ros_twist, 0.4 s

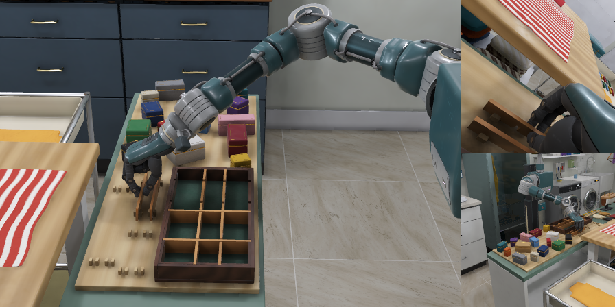R 675 -216 840, 9 0 -100, 100 2 9, 0, tips 15 38 123, 24 53 125, 6 53 125, -10 40 63, -20 38 55. Base. Camera 442 1108 1647, 3 -88 -47, -100 -3 1

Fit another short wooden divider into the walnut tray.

twist: {linear: {x: -0.021, y: -0.004, z: 0.134}, angular: {x: 0.00, y: 0.00, z: 0.22}}
gripper: {position: 0.000}
thumb: {thumb_x: 0.000, thumb_y: 0.000, thumb_z: 0.000}
index: {index_x: 0.000, index_y: 0.000, index_z: 0.000}
middle: {middle_x: 0.000, middle_y: 0.000, middle_z: 0.000}
ring: {ring_x: 0.000, ring_y: 0.000, ring_z: 0.000}
little: {little_x: 0.000, little_y: 0.000, little_z: 0.000}
cmd_vel: {linear: {x: 0.000, y: 0.000}, angular: {z: 0.000}}
